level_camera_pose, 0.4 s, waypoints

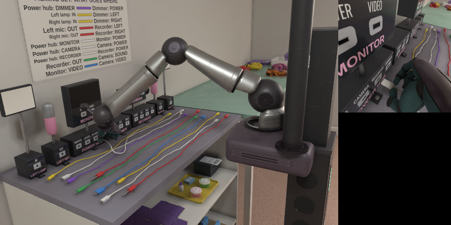R -312 484 1180, -43 87 25, 40 -6 91, 2, tips 18 34 107, 18 56 109, 7 45 63, -10 43 56, -22 42 51. Base. Camera 519, -1 30 95, 100 5 0
R422621545457587525540494591002t500500500i500500500m500500500r500500500l500500500 B500500500

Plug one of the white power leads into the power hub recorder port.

R420621546457587524537493593000t501508496i501493496l501499500
